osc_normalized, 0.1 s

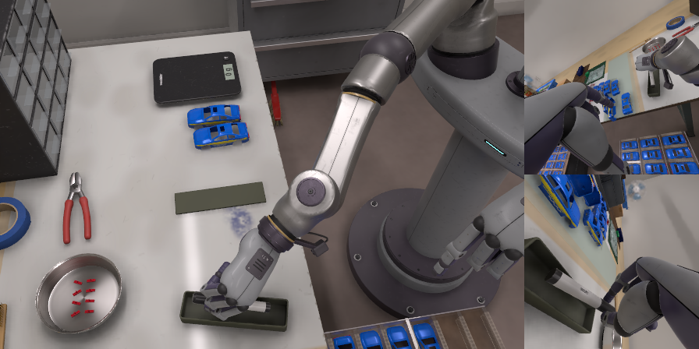R 822 67 77, 56 -40 -73, 72 68 17, 0, tips 15 37 136, 24 65 137, 6 32 79, -11 28 70. L 514 280 280, 0 0 -100, -100 0 0, 71, tips 17 12 136, 28 -114 137, 5 -36 99, -11 -31 89. Camera 905 373 828, -31 -51 -80, -85 52 0

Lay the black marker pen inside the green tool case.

[-0.001, -0.004, -0.036, 0.020, 0.020, -0.022, 0.99, 0.000, 0.000, 0.000, 0.000, 0.000, 0.000, 0.000, 0.000, 0.000, 0.000, 0.000, 0.000, 0.000, 0.000, 0.000, 0.000, 0.000, 0.000, -0.35, 0.000, 0.000, 0.000, 0.000, 0.000, 0.000, 0.000, 0.000, 0.000, 0.000, 0.000, 0.000]
